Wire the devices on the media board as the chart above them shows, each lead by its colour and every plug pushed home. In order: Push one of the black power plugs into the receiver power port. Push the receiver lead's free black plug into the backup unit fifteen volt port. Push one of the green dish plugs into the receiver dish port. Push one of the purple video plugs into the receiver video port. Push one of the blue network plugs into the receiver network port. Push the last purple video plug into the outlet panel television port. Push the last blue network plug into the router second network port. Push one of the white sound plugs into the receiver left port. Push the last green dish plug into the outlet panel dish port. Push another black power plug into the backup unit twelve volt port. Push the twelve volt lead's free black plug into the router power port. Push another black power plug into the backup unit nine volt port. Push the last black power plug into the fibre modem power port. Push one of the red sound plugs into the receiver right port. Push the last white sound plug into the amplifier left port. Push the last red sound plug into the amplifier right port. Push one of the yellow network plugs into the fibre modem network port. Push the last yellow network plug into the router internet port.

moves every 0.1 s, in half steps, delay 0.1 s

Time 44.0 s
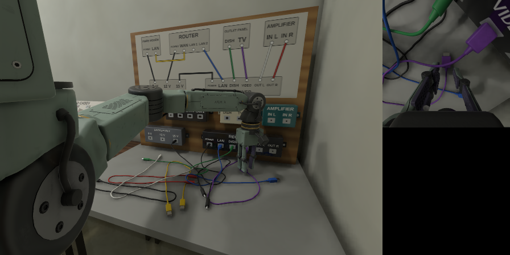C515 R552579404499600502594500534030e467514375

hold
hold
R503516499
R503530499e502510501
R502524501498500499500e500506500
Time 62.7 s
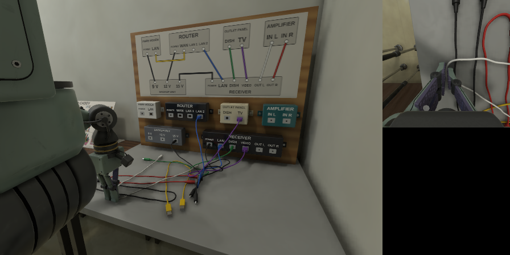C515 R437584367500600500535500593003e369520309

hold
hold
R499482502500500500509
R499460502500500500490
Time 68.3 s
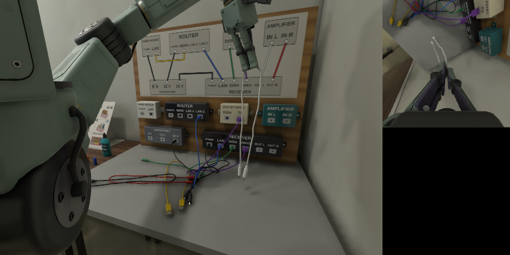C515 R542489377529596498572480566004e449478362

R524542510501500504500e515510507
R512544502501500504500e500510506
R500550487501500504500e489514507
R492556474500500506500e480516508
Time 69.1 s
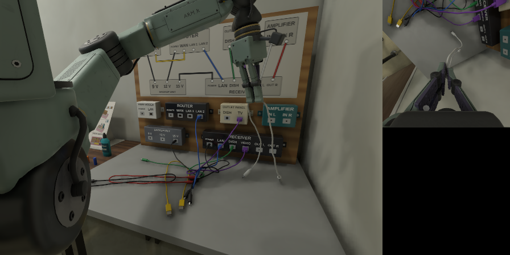C515 R543511369520598499574486566004e448484365

R480568445498500508500e491546520
R483568450499500508500
R482572452499500508500
R483572457500500506500
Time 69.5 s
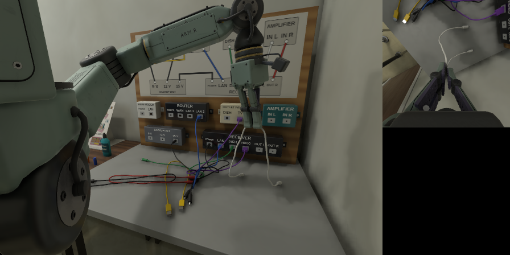C515 R539527357514599498574491566004e445491368

R485576462500500506500
R486580464500500506500
R488580467500500506500e499522508
R489578469501500504500e502518507
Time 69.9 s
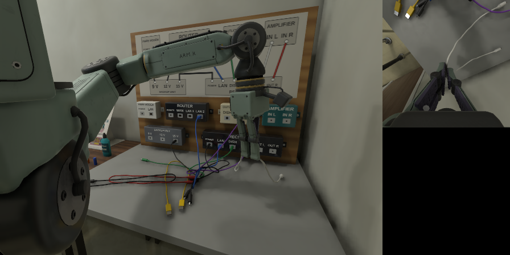C515 R536544348509600499574494567004e444496370

R489578469501500504500e506518506
R488580467500500506500
R487580468500500506500
R489580469501500504500e516508503
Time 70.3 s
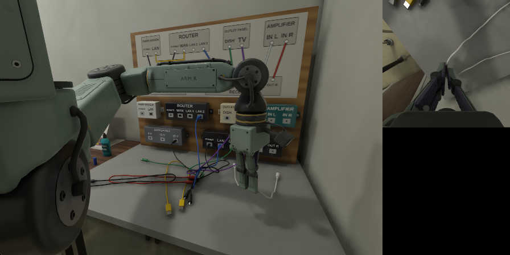C515 R534561341505600499575497566004e445500372

R489576469501500504500e518500502
R490566472501500504500
R492550479501500504500
R494536486
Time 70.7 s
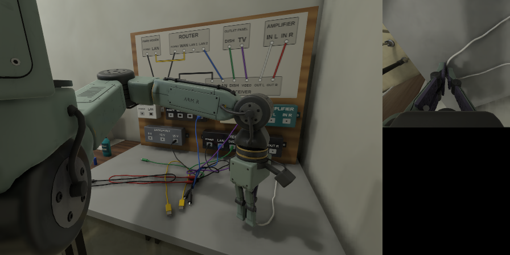C515 R532577335501600500575499567004e449503373

R496518492
hold
hold
hold
R516500490500504500500
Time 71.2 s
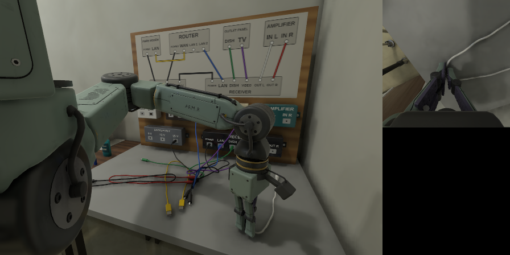C515 R531581334500600500575500567004e451505374

R534500479500508500500
R550500470500512500500
R558500464500514500500e578498494
R564500460500514500500
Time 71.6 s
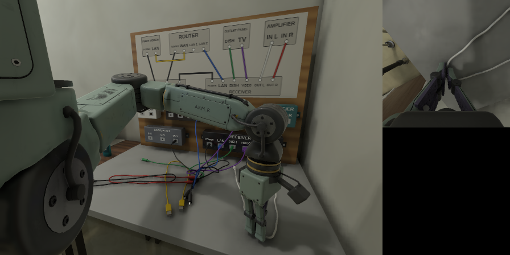C515 R537581330500600500578500563004e459506374

R564500458500514500500
R564500458500514500500
R560500463500514500500
R548500469501512498500e554502484
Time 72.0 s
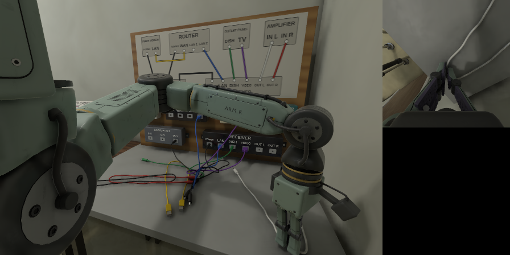C515 R551581321499600500584501554004e478506371

R532500479501508498500e536498486
R518500489e520498492
R506500496
hold
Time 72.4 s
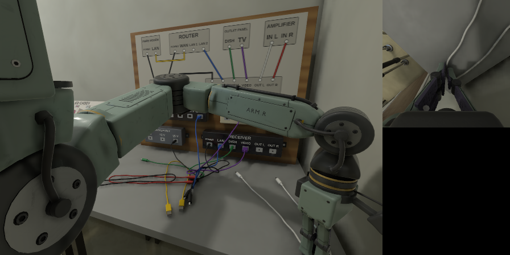C515 R559581316499600501588500548004e487507368

hold
R499500502500500500516
hold
R500500500
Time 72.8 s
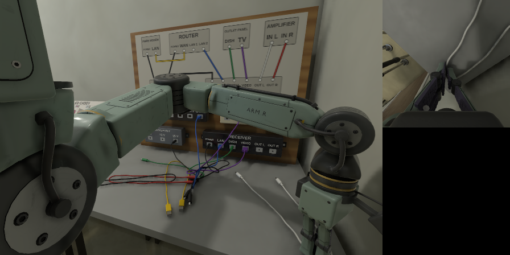C515 R559581316500600500588500548005e487507368

hold
R500498500500500500507
R500488500
R500476500500500500512
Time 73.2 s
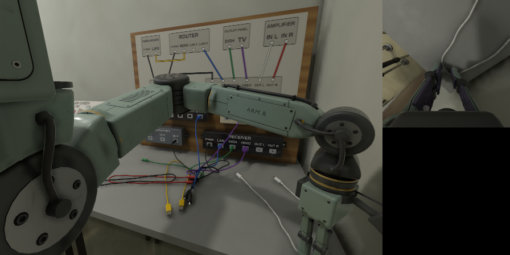C515 R559581316500600500588500548023e487507368

R500460500
R499452502500500500511
R500456500
R500468500
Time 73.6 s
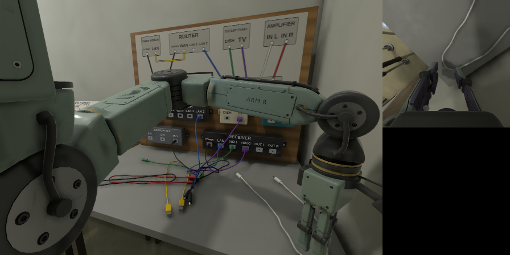C515 R559573316500600500588500548039e486503368

R500482500
hold
hold
R496498530500502500497e482494505
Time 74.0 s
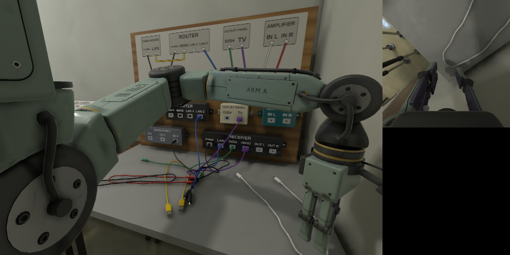C515 R559568316500600500588500548040e485502368

R490494564501504503495
R482492593503506503500
R481492610504510501497
R479490622506510502500e439500514
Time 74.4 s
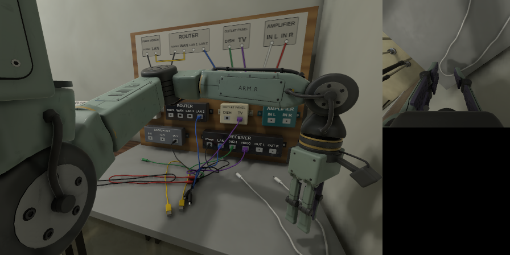C515 R557567328499600501589501546035e478501370

R478490621506510502496e444498509
R479490622506510502500e451500507
R479490624506510502496e458502505
R479490624506510502500e465500503
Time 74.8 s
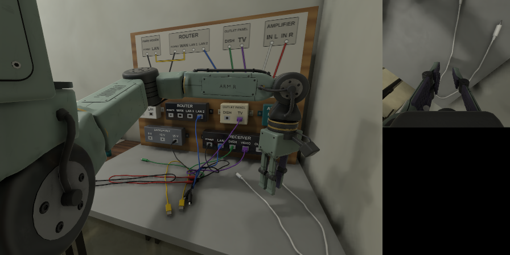C515 R552565355498600505592500539028e466502372

R480490620506510502497
R481498618506508502500
R479512609506508502500
R487534573506506502500
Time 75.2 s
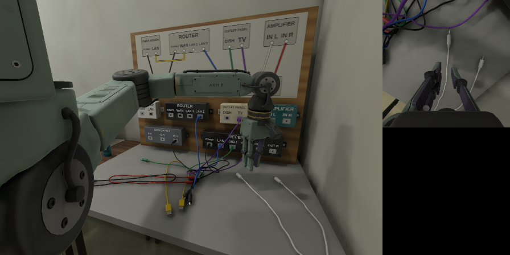C515 R547563381497600508595500532021e459504373

R494546532e499516504
R501532504
hold
hold
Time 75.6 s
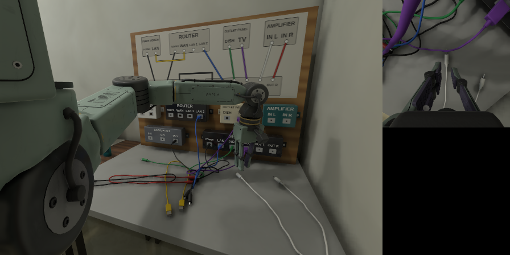C515 R545571391496599510596501530021e458507374

hold
R501518503
R501536504
R499540504
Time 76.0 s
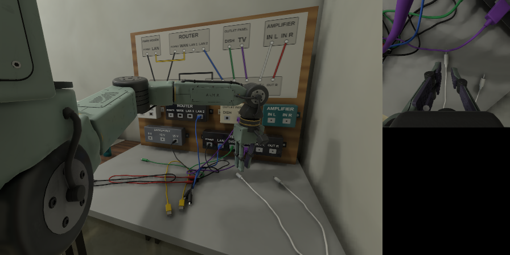C515 R545572391496599510595500530021e458508374

R499534502501500498500
R499520502
hold
hold
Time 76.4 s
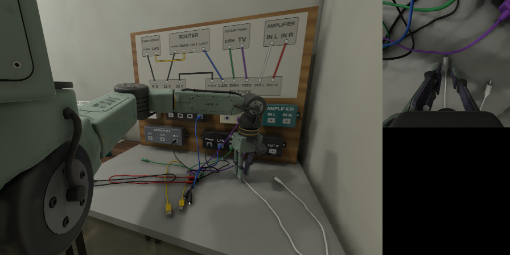C515 R545579392497599511595500530021e457512375

hold
R500514500
R501528503
R501522503e502506501
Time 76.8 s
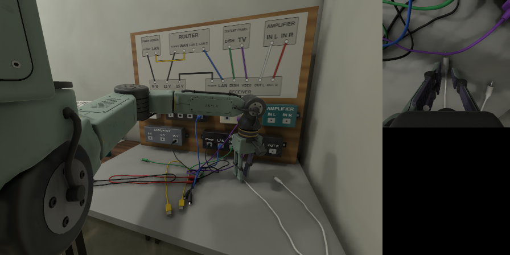C515 R545581392497599511595500530021e457513375

R499506502
hold
hold
R500502500500500500487
hold
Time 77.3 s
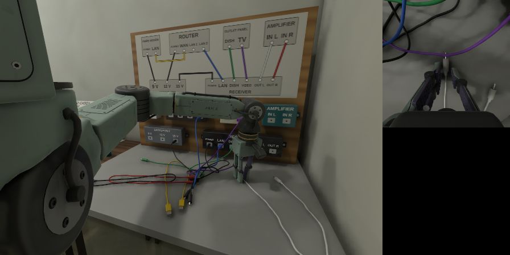C515 R545583392497599510595500530021e458514375

hold
hold
hold
hold
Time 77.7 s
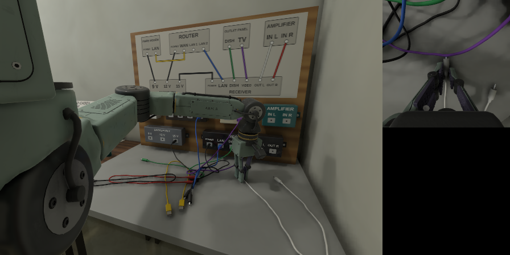C515 R545583392497599510595500530012e458514375

hold
R500470500500502500500
R502438501500506500494
R508412501500528500494e504458493
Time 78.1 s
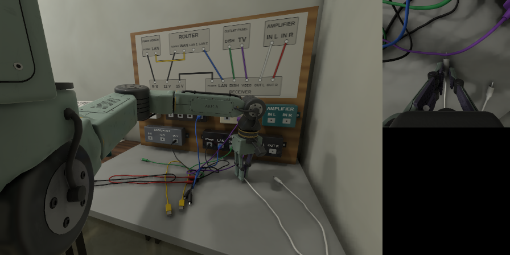C515 R545579392497599511596500528011e457513375

R520408502500554500494e513456492
R557436512500572500500e546482494
R588474528502576501500e575508495
R585512549502556501500e580524494
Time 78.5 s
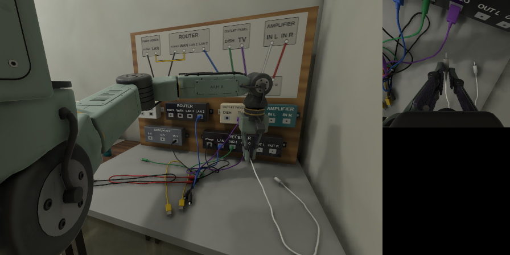C515 R554563394501599510599500487011e461506374

R563530565503532499500e567528494
R537524560501512498500e544524493
R523512547e534510492
R510504526e520504496
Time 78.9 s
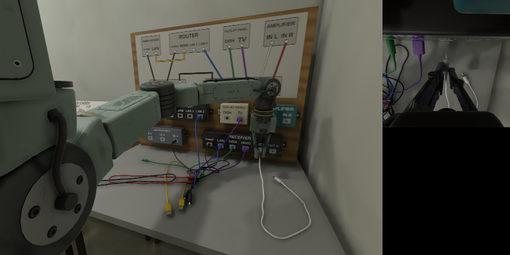C515 R566567406504599509594500466011e477511372

hold
R499500502
hold
hold
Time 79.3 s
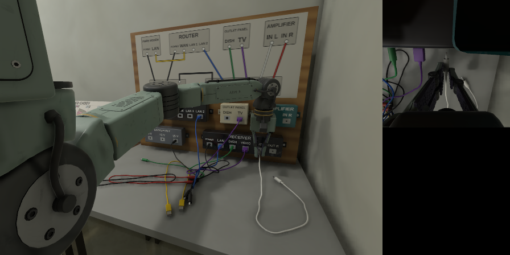C515 R566567409504599510594500466011e479511372

R501502503
R503502505502500501500
R503502509
R503500511503500499500
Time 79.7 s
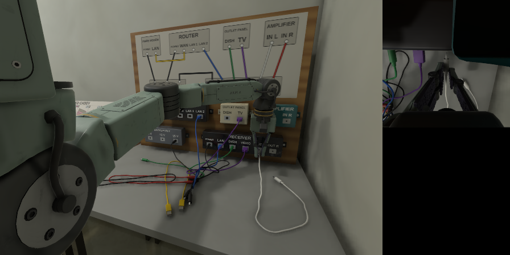C515 R567567409504599511594500466011e479512372

R503500511
R503500509
R505500510
R505500512503500499500
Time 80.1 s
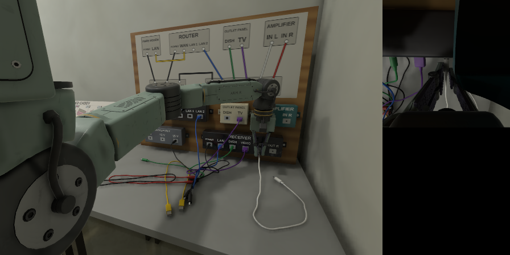C515 R567567411504599512594500466011e480512372

R505500512507500498500
R505500512508500496500
R506500514508500496500
R507500517508500496500
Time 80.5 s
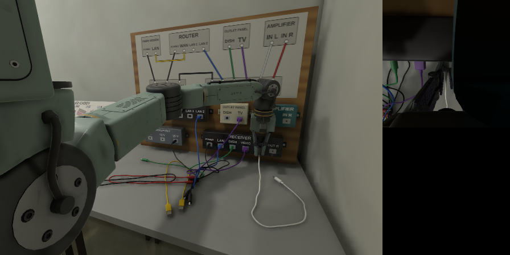C515 R568567413505599514594500466011e481512371

R506500514
hold
hold
R502500507503500499500
R500502500502500501510
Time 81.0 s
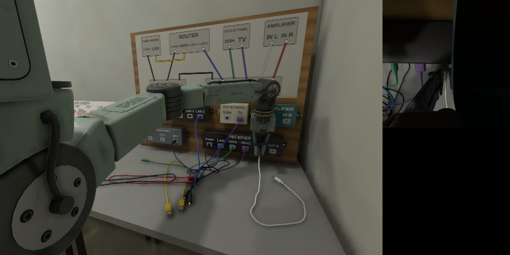C515 R568567414505599515594500466011e481512371

hold
hold
hold
R497496495
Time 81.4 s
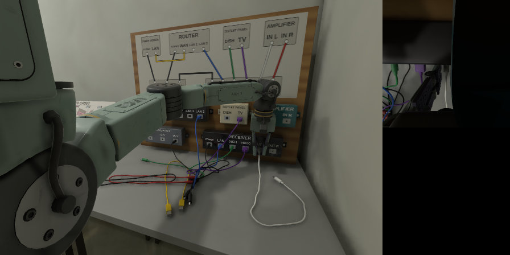C515 R568568414505599516594501466021e481512372

R491480476
R479460453498498499500e461472504
R461452426498490499500e441462506
R441460409500480500500e427460506
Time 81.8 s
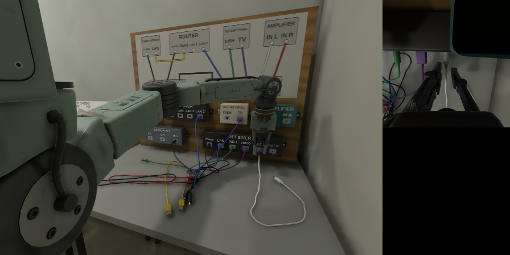C515 R566563408505599515594500467021e477509372

R420478411497470501500e415466504
R399492427496460501500e405476503
R387500467496456501500e399484499
R377502502496456501500e395490493
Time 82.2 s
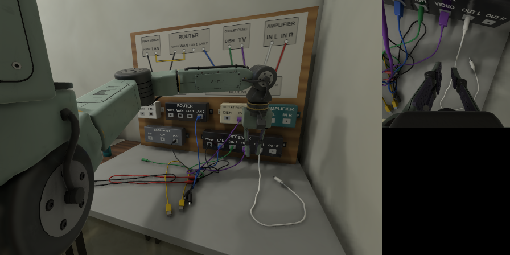C515 R550558390502599516599500487021e458502373

R373502528496456501500e392494488
R374500543496458501500e396500483
R378500547496460501500e406500478
R380502547496460501500e412502474
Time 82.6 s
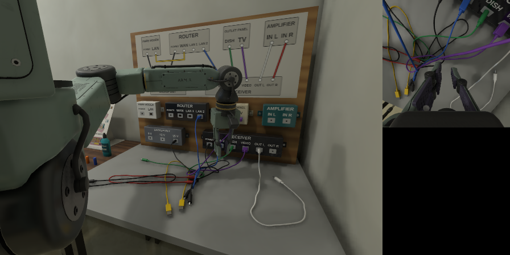C515 R523558394498599514598499519021e435500370

R380500547496460501500e416500468
R380500547498460499500e421502466
R379500549498460499500e426500463
R377500548498460499500e431500461
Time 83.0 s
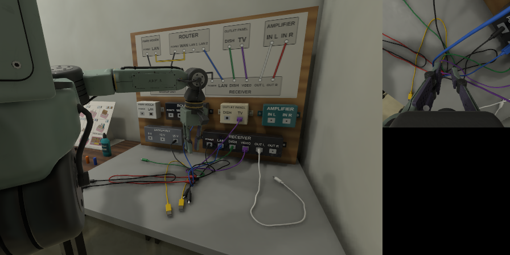C515 R497558404495599511588499547021e416501363

R376502546497460501500e439502461
R376504546497460501500e447504464
R380506552498458499500e457508471
R388510560498458499500e472512483
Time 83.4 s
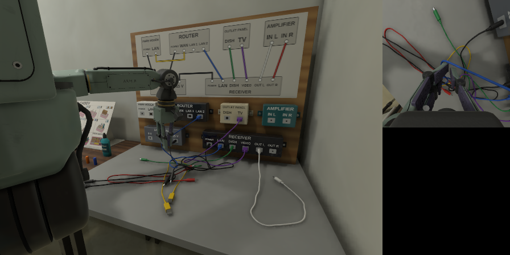C515 R470558414493599507570499571016e403501355

R408528575498460499500e495520503
R439546583500466500500e518528523
R470554560499478502500e520530523
R492554525e508528513
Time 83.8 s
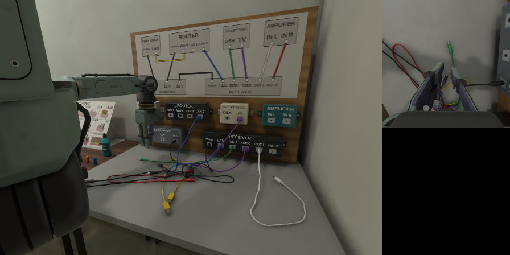C515 R450563429493600504547500588020e401506354

R499536508502498501500e501516504
hold
hold
hold
